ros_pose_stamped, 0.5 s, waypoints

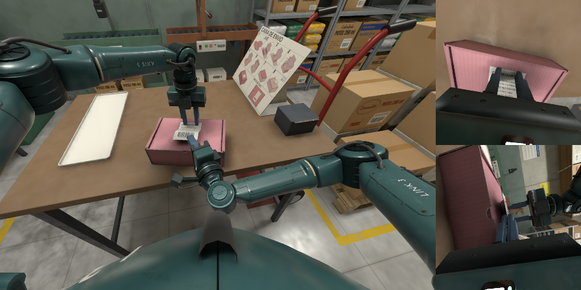R 472 81 99, 90 44 1, 0 0 100, 0. L 573 94 93, 0 0 -100, -6 -100 0, 30. Base. Head 0 46. Camera 109 0 450, 70 0 -72, 0 -100 0
right_pose: {position: {x: 0.4720, y: 0.0810, z: 0.0989}, orientation: {x: 0.374, y: 0.597, z: 0.602, w: 0.375}}
right_gripper: {position: 0.0002}
left_pose: {position: {x: 0.5733, y: 0.0943, z: 0.0928}, orientation: {x: -1.000, y: 0.030, z: 0.001, w: 0.001}}
left_gripper: {position: 0.0303}
base: {forward: 0.0000, left: 0.0000, turn_left: 0.000}
head: {pan: 0.000, tilt: 0.799}

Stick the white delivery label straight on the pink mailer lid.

right_pose: {position: {x: 0.4709, y: 0.0810, z: 0.1008}, orientation: {x: 0.374, y: 0.597, z: 0.602, w: 0.375}}
right_gripper: {position: 0.0132}
left_pose: {position: {x: 0.5744, y: 0.0954, z: 0.0871}, orientation: {x: -1.000, y: 0.029, z: 0.002, w: 0.003}}
left_gripper: {position: 0.0304}
base: {forward: 0.0002, left: 0.0003, turn_left: 0.000}
